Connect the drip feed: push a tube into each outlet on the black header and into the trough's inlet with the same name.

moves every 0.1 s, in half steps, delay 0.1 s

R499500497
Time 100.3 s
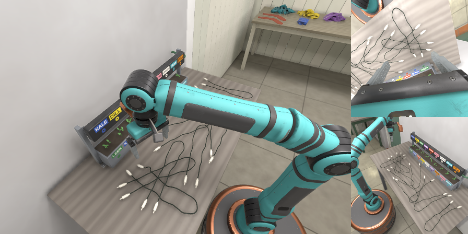C546 R475626337500600500424500435110

R501504503502500501500
R504508515504500502493
R512520538505498504500
R517532565508498508494
R524544589511498509500
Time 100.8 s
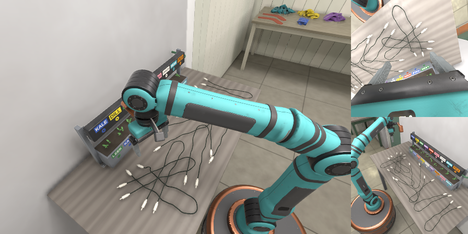C546 R476628339499600501425500434103

R526550604513498510493
R529554611515498511500
R530554616516496514494
R530556616516496514500
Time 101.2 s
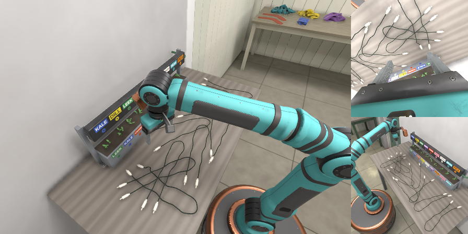C546 R481637360492599509426500433084

R530554616516496514494
R530556616517498512500
R530556616517498512493
R531556617516498514500
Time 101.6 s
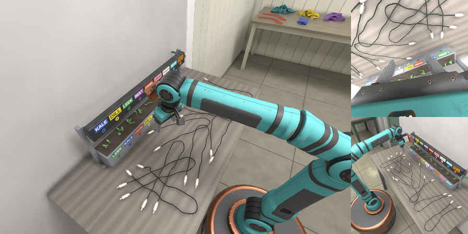C546 R486646379484597516427499432078

R531554617514496513494
R531554619514498513500
R529554618517498512493
R529554618516498514500
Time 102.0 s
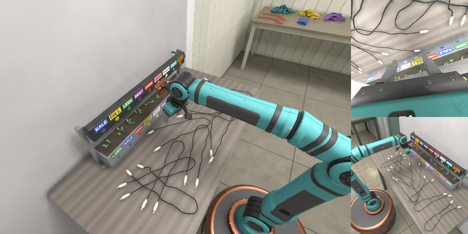C546 R492657403475594524428499430058

R530554616516496514494
R531554617514496513500
R530554616514498513494
R530554616516498514500
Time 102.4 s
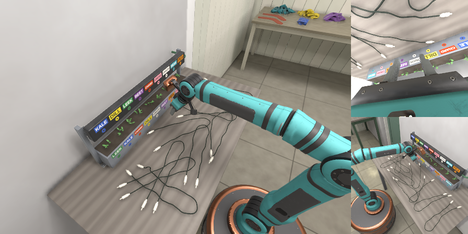C546 R496666421468590530430499429052

R530554616516498514493
R531554617516498514500
R531554617514498513494
R530554616514496513500
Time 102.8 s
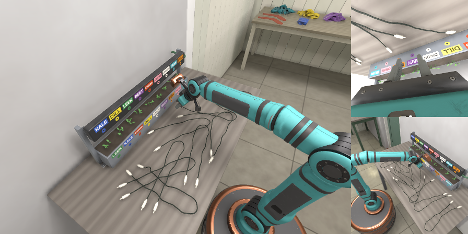C546 R502677445459583538431499427033

R528552613514496513497
R524554598512492512500
R520556579511488509500
R513552550508484508500
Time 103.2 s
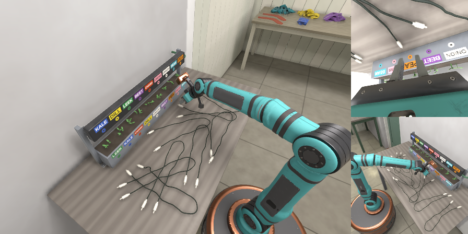C546 R507686463453578542434500425030

R506544527505484504500
R501530507502486501500
R498520499
R498508495500496500500
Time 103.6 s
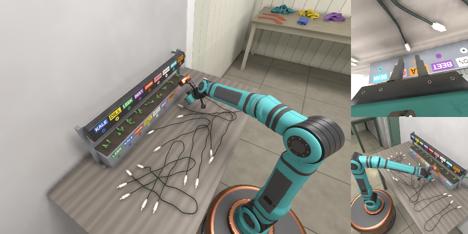C546 R508694470446575539441500419030

hold
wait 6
R500498496
hold
hold
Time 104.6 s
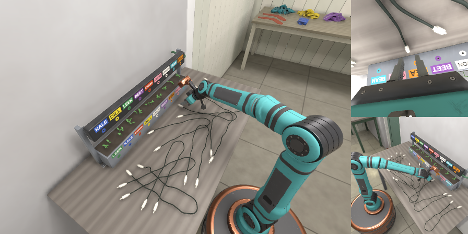C546 R508695470445575538443500418030

R499498497
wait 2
R498502499
R495510502
R490524507
R486538511
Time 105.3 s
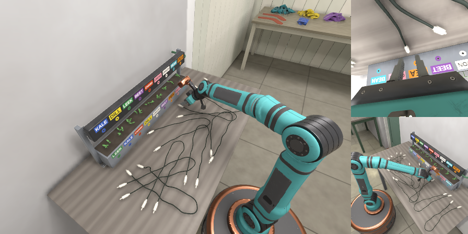C546 R507696470445575538443500418030

R483544514500502500500
R483544514
R485532509
R491522505
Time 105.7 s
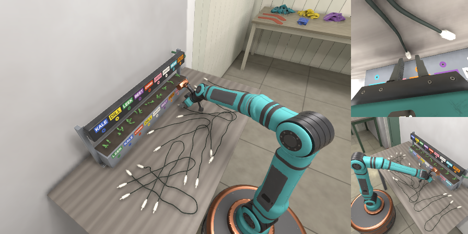C546 R505703473446575539442500419030

R495510502
hold
hold
R501498498500500500470
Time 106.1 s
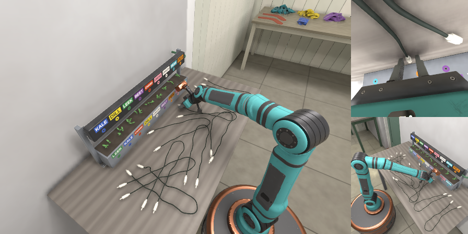C546 R504706474446575539442500419030

hold
hold
hold
hold
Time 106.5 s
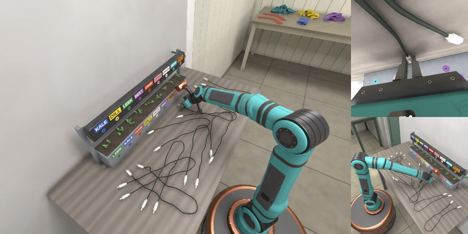C546 R504706474446575539442500419012

hold
R499488497502498501500
R500476496
R500460491500494500500
R498448486500492500500
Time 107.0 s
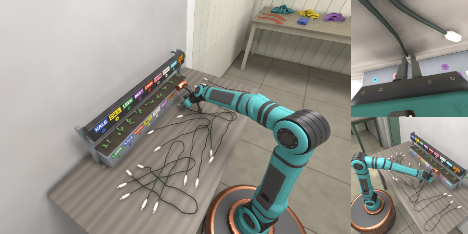C546 R504703473445574538443500418011

R491450485500492500500
R484462486502494501500
R474484495
R467498505
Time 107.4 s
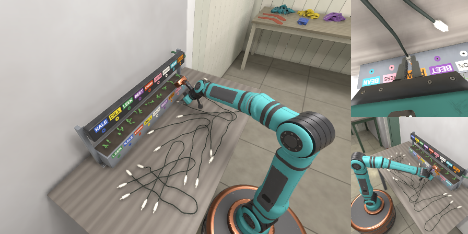C546 R502696471443574536446500416011

R469508510
R474508510
R484502506
R489498504
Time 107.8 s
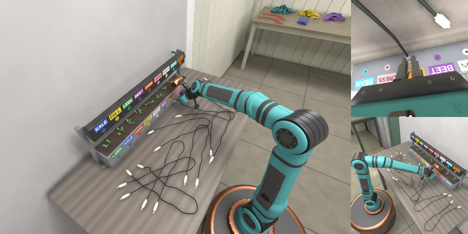C546 R497698474443574536447500415011

hold
hold
hold
hold
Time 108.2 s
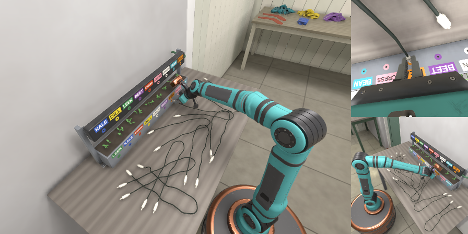C546 R496697474443574536447500415011

R496500500
R492502503
R489502504
R489500506
R486500507
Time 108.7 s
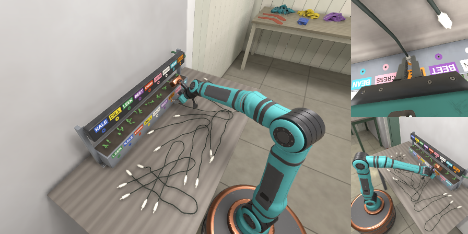C546 R495698475443574536447500415011

R483500508
R482498507
R481496509500500500500
R478496510
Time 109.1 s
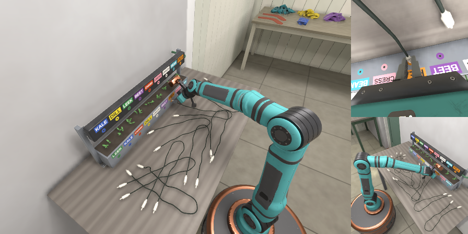C546 R493698476444575536446500416011

R480496511
hold
R481498509
hold
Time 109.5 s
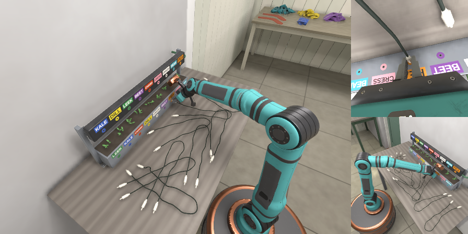C546 R492698477445576534447500415011

hold
hold
R481498509
R478498510
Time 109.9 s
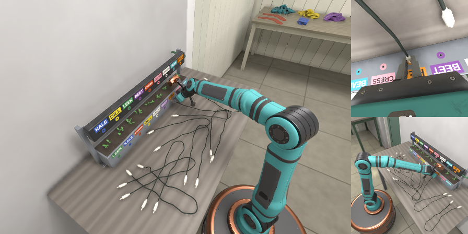C546 R492698477445576534447500415011

hold
hold
hold
hold
hold
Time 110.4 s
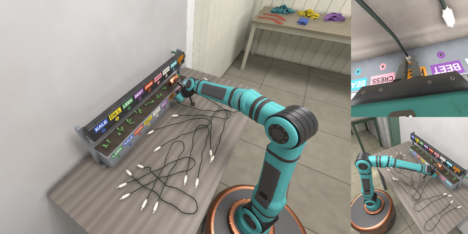C546 R492698477445576534446500416011

hold
R491498500
R500498496
R502498495
hold
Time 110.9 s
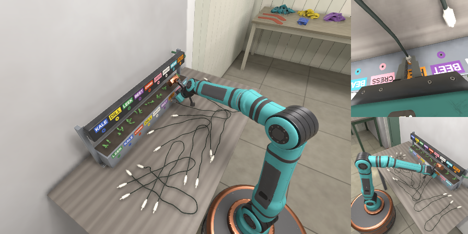C546 R492698477444575536446500416011

hold
R501496494500500500517
R501494494
hold
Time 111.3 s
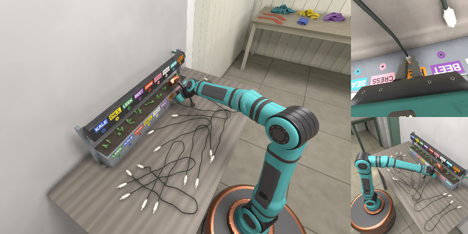C546 R492698477444574536446500416021

R502492496
R505490493
R514484489500504500500
R531474483500506500500
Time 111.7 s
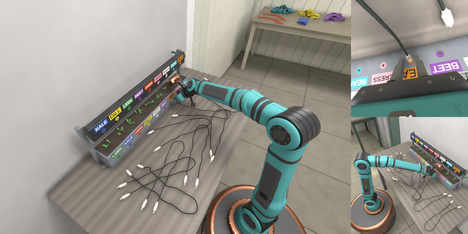C546 R493696476444574536446500416028

R548466482500510500500
R569464493499508497500
R583470511497506497497
R597482539496502494497
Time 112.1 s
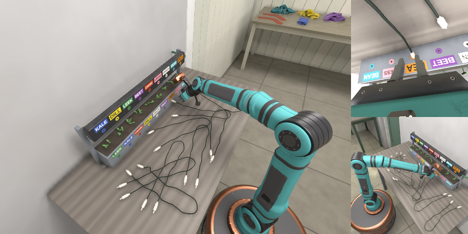C546 R504691475446575538442500419025

R602490561494498493500
R603496579495496491500
R599498588493496490500
R591498595494496489500
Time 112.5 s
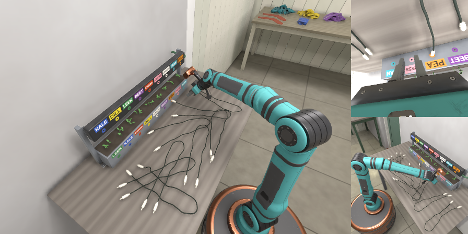C546 R520690486449578535443500418025

R582498600494496489500
R567504595495498491500
R555512583497500492500
R537524560498506495500
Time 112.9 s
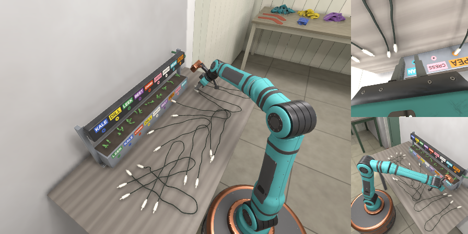C546 R534690504453583531445499417025

R522530538500508496500
R510528517501510498500
R504520506
R501510498500504500500
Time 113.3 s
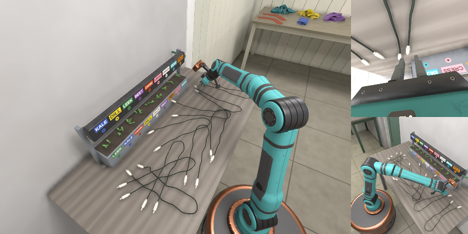C546 R538695511456584532441500419025

hold
hold
hold
R496504498503500503500
R495512502506502507500
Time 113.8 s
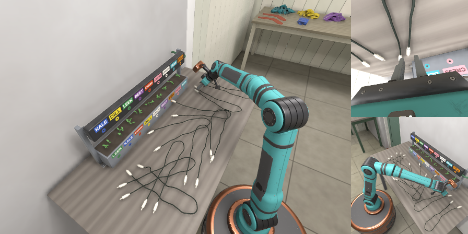C546 R538696511456584533440500420025

R489526506509502510500
R485536509511502514500
R485540509511500514500
R488536508510500511500
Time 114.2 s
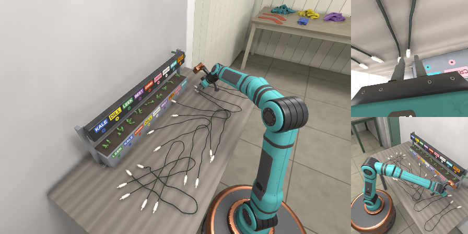C546 R536702513451579537439500420025

R491524505508500508500
R493516501
hold
hold
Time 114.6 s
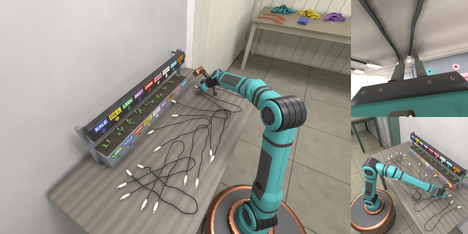C546 R535706514448575540439500420025

hold
R499498497500500500475
hold
hold
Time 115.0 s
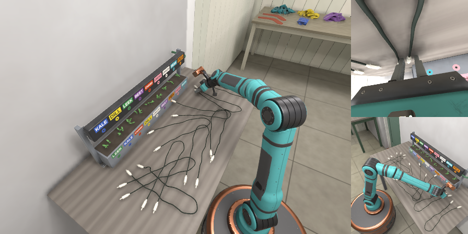C546 R535706514448575540439500421015

hold
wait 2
R499488497500498500500
R498474495500494500500
R492454488500490500500
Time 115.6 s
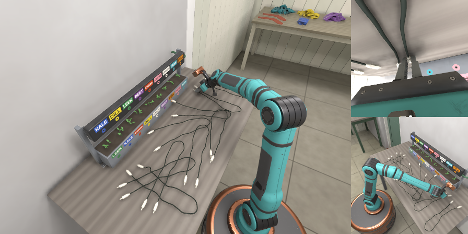C546 R534706514447575540440500420011

R483444479502488501500
R466448468501488503500
R452462461501492503500
R443484470501494503500
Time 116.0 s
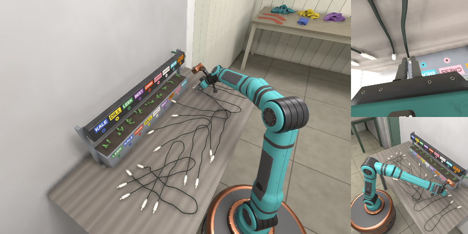C546 R531697510444574537445500416011

R440500487
R450510504
R462510512
R476504509
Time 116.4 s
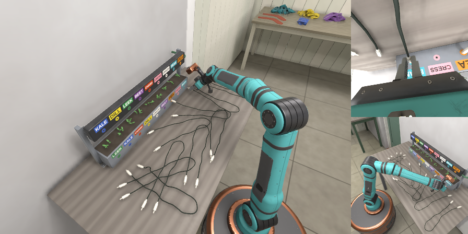C546 R521697508443574536447500415011

R487500505
hold
hold
hold
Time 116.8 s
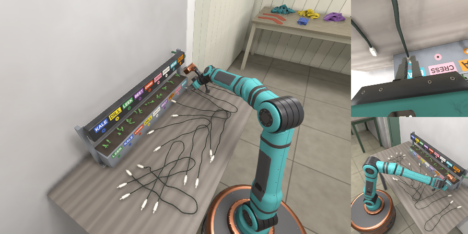C546 R518698510443574536447500415011

R496500500
R493500501502498501500
R489502504
R489500504
R486498507
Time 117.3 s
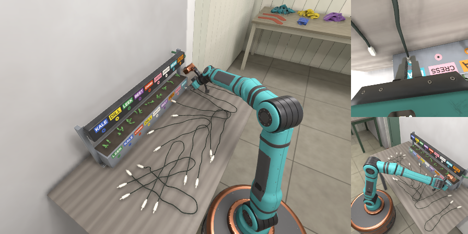C546 R517698510442573536448500415011

R483498508
R481498509
R477496512
R477496512
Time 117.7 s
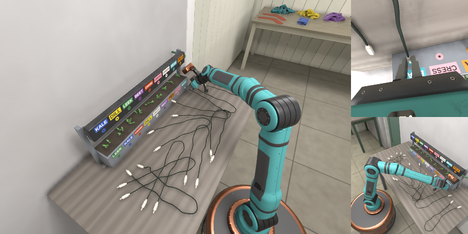C546 R516698511443574535448500415011

R476498514
R477498512
hold
hold
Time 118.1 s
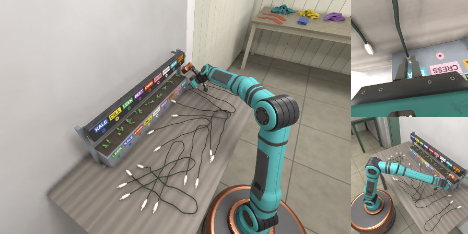C546 R515698512444576534448500414011

hold
hold
R478498510
R475498511
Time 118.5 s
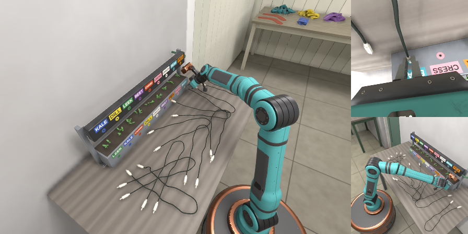C546 R515698512444575534448500415011

hold
R478498510504500506500
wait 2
R490498502
R500498496
